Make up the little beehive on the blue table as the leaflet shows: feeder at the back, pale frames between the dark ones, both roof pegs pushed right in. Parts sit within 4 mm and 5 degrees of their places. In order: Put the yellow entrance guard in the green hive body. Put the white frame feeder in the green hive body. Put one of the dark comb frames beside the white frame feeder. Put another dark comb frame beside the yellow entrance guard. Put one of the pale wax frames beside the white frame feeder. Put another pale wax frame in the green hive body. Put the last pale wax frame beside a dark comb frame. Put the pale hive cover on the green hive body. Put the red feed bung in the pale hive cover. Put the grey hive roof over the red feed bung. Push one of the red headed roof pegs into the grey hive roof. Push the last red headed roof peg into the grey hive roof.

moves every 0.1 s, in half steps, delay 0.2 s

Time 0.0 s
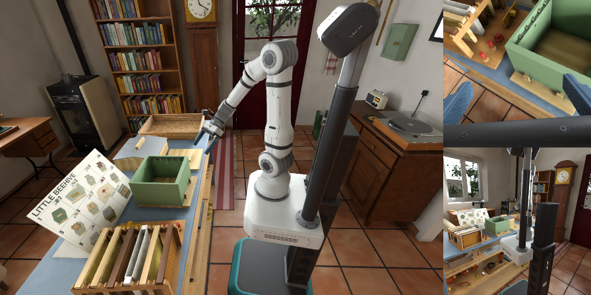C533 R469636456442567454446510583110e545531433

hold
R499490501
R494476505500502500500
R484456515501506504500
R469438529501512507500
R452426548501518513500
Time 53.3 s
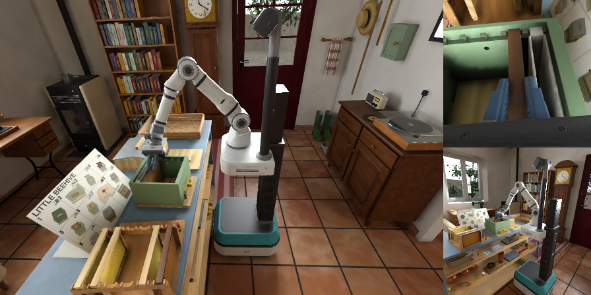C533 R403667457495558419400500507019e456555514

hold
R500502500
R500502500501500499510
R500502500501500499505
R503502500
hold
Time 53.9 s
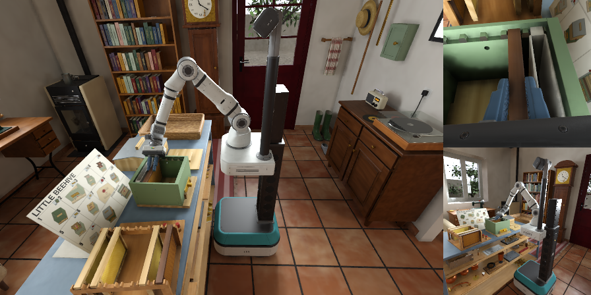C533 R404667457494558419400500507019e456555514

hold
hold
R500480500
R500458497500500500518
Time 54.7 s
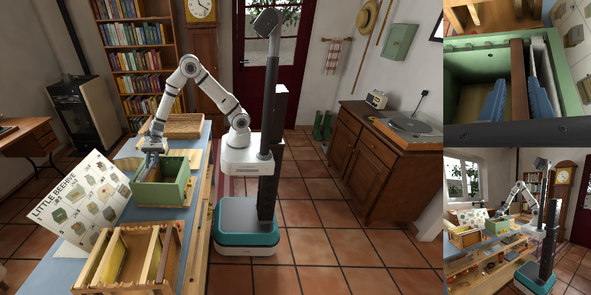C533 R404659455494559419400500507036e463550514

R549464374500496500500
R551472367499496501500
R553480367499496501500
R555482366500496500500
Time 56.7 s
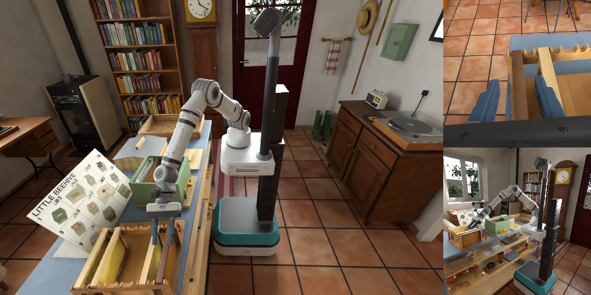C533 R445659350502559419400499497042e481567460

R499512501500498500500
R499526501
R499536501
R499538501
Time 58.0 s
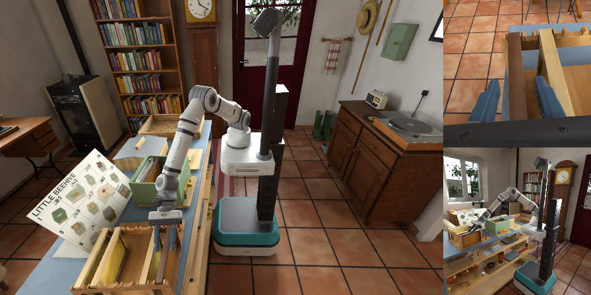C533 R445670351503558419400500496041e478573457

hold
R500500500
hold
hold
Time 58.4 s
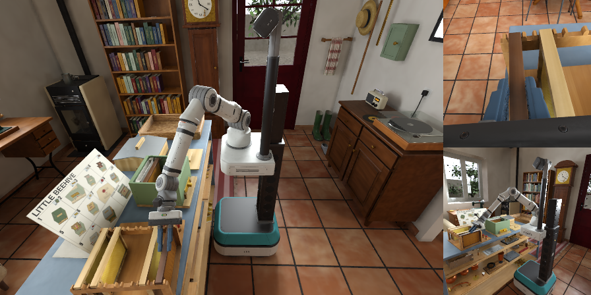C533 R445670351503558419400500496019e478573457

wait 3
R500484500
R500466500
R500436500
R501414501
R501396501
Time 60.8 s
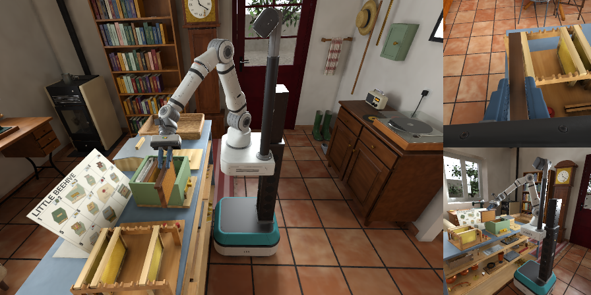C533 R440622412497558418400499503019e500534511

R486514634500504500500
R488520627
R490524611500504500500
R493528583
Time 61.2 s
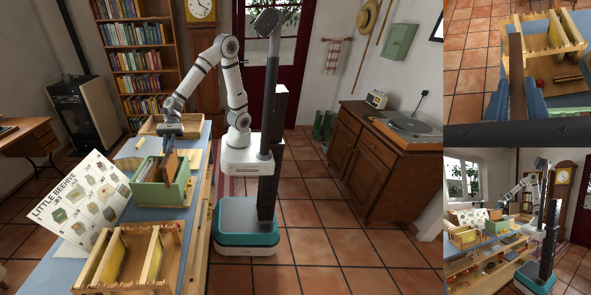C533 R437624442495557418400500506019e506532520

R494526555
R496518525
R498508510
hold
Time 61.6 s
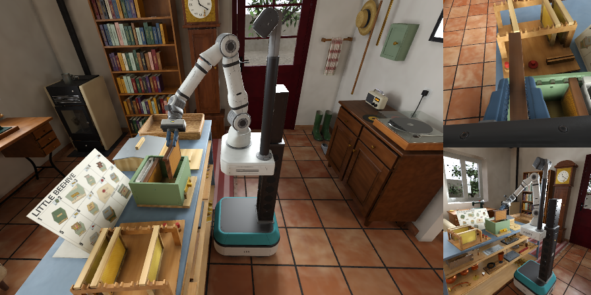C533 R436629454494557418400500507019e505532522

hold
hold
R499516499
R499534499
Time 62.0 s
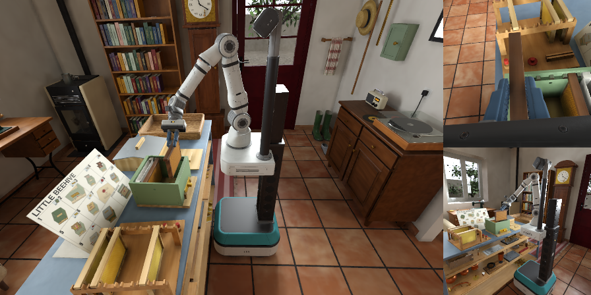C533 R436629455495557418400500507019e504532522

R499562499
R499578501
R501590501
R499586501
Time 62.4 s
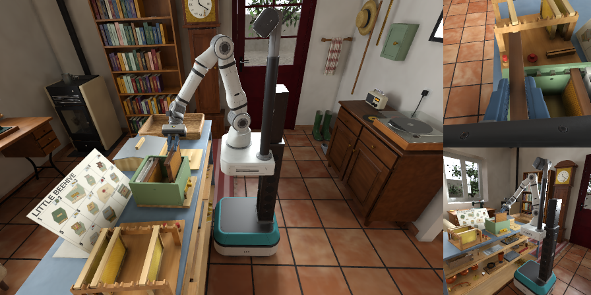C533 R436640454495557418400500506019e495534519

R500572500
R500550500501502501500
R501526501
R501508501
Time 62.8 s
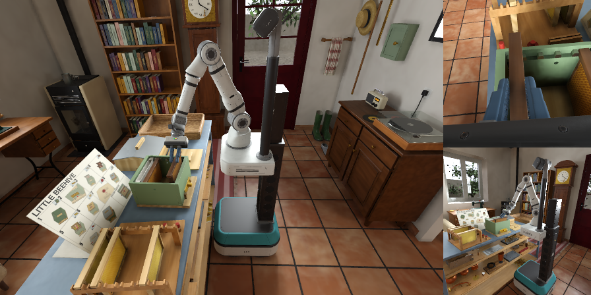C533 R436655454494557418400500507019e482539515

hold
hold
hold
R506510500504498499500
R508520500506498497500
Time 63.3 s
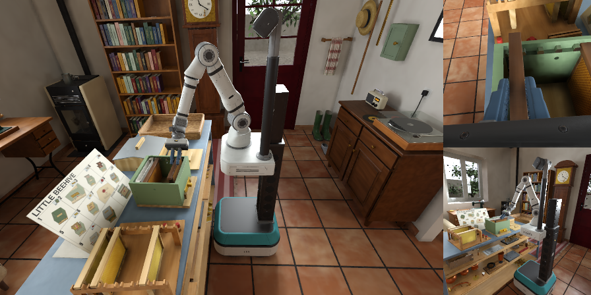C533 R436656455494558419400499507019e481540515

R508522500506498497500
R503518500
R501510499
hold
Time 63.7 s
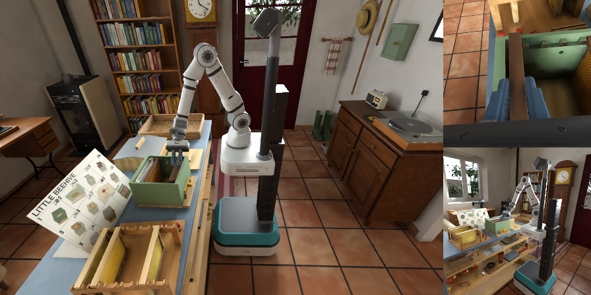C533 R437660455496561421400500506019e479541514

R500502497
R500502500497500500500
R500504500496500501500
R500506500493502501500
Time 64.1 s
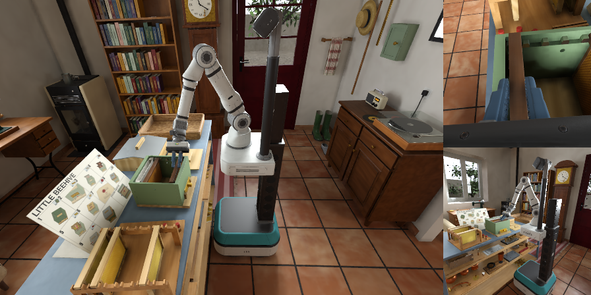C533 R437661454496560420400500506019e477542513

R500504500
hold
hold
hold
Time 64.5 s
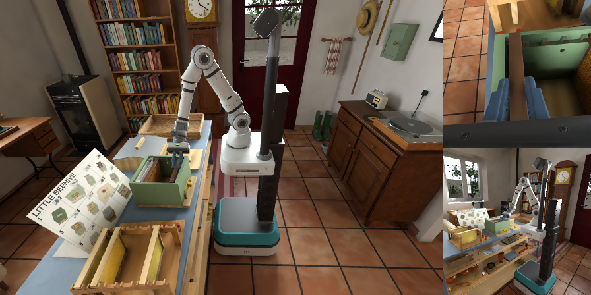C533 R437662454495558418400500506019e475543513

R500500500500500500510
R500500500500500500505
hold
hold
hold
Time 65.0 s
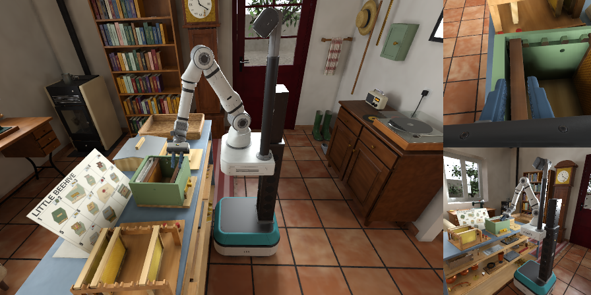C533 R437662454495558418400500506024e475543513

hold
R500480500
R500458497500500500518
R496440487
R490438469500498500500
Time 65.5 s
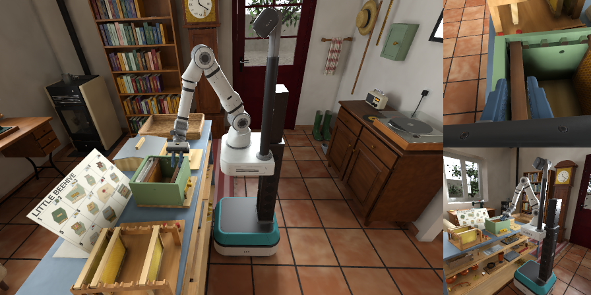C533 R437657454495558418400500507029e479541514

R474448431
R459458398500496500500
R451472375500496500500
R447480368500496500500
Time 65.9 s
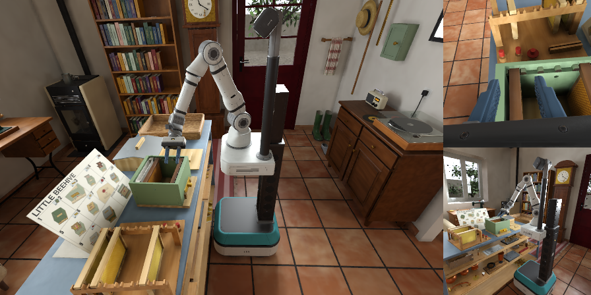C533 R433648442496558419400500505042e485539512

R447488365
R446494364500496500500
R447500363
R446502364499496501500
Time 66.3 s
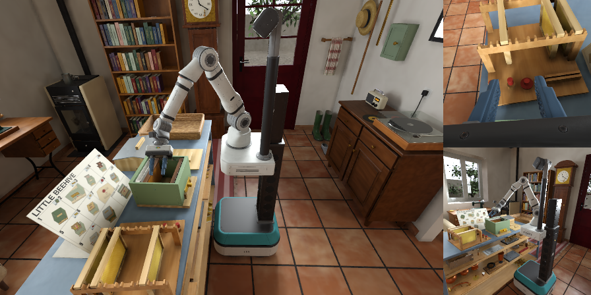C533 R422645416498558419400500502042e478545499

R447504365
R446508367499498501500
R447514365500498500500
R446518364500496500500
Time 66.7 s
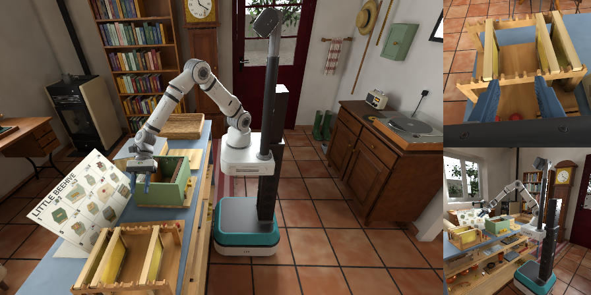C533 R411645389500558419400500500042e469556484

R446524367499496501500
R447530371499496501500
R452542385
R460550405
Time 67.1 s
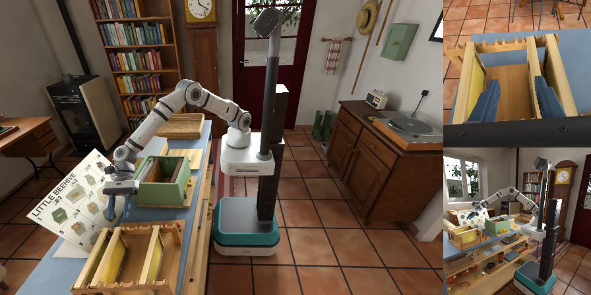C533 R401649362502558419400500497042e460577469

R475554441499500501500
R488548473
R495530494
hold
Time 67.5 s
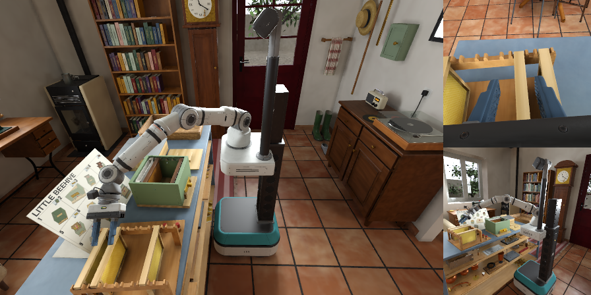C533 R395659348503558419400499496042e455596460

hold
hold
R499512501
R497526503
R497536503
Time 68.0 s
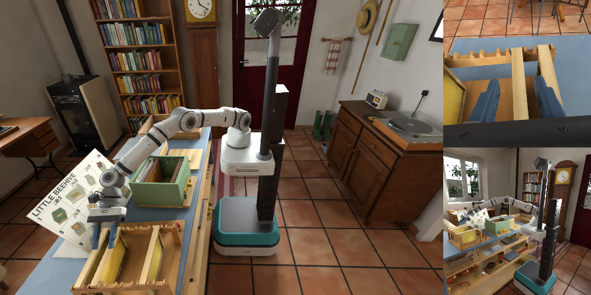C533 R395661348502558419400499496042e455597459

R499538501
R500536500
R500530500
R500516500
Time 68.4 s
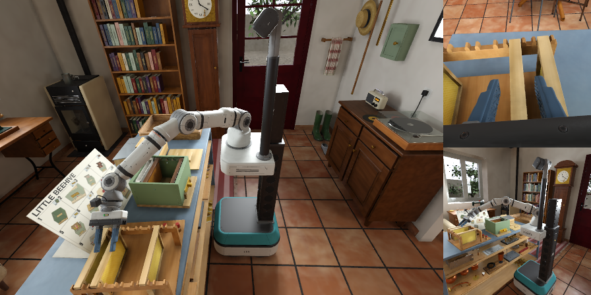C533 R395668349502558419400499496042e453601459

hold
R500500500
R500500500501500499460
R500500500501500499460
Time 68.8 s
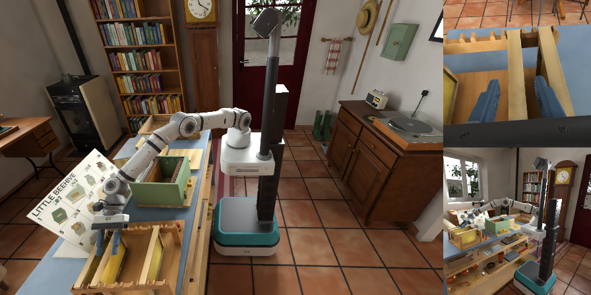C533 R394671349502558419400499496042e453602458

R500500500500500500460
R501500501500500500462
hold
hold
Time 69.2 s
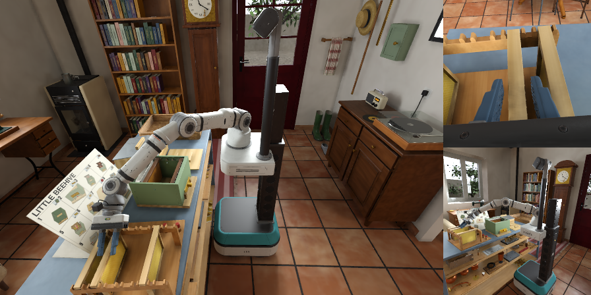C533 R394671349503558419400500496024e453603458

hold
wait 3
R500482500
R500462500
R500432500
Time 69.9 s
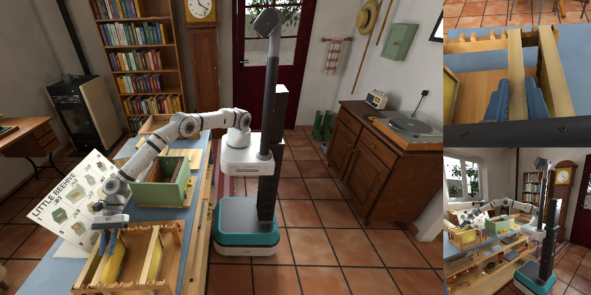C533 R394670349503559419400500496019e453602458

R501414501
R501392501
R501386501
R500388503
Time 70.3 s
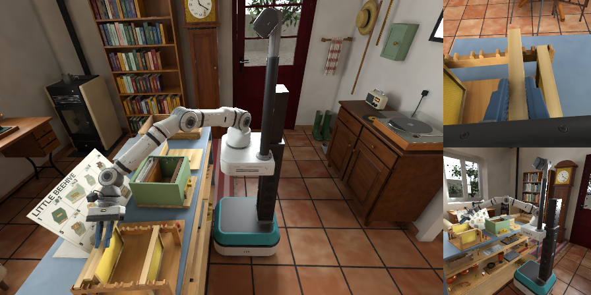C533 R394654349503558419400500497019e455594460

R501400510
R506418538
R512434571499502501500
R518450607500504500500
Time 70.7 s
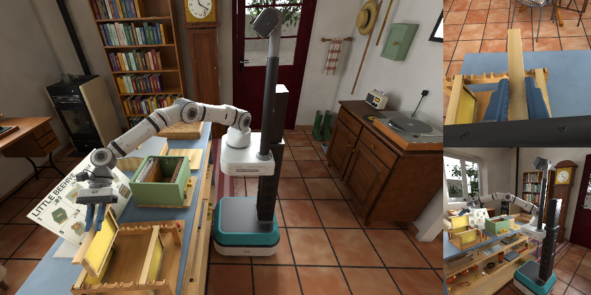C533 R395634351503558419400500497019e458584464

R520462627500504500500
R521474636
R521482636501502499500
R523486638501504499500
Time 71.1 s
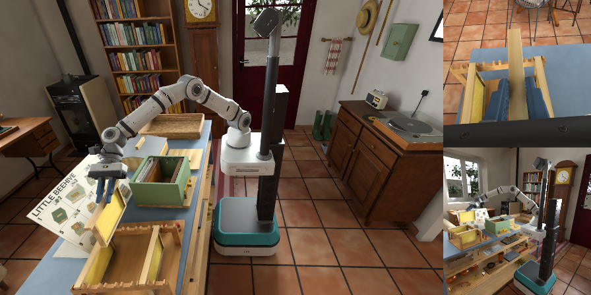C533 R399626375500558418400499499019e465562480

R523490638
R521494639500502500500
R521498639501502499500
R521502639501504499500
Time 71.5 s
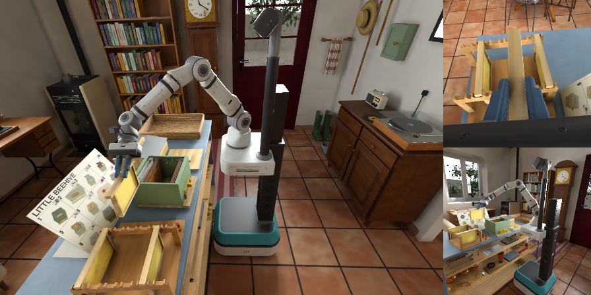C533 R403624403498558418400500502019e473548496

R521502639
R521508639500504500500
R521514636
R520520629503502500500
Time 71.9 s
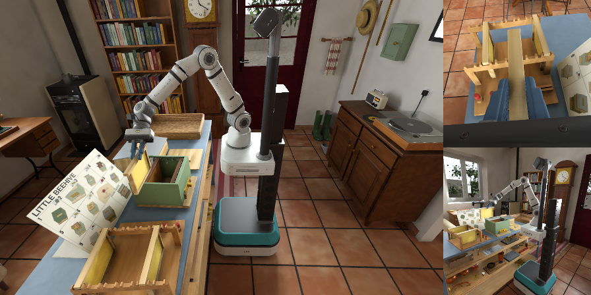C533 R407624430496558418400500505019e481540510

R516526614503502500500
R512530585
R507528557
R502518528
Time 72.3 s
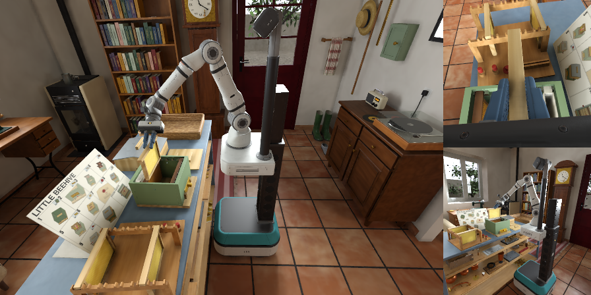C533 R411629453494558419400500507019e485538518

hold
hold
hold
R500516500
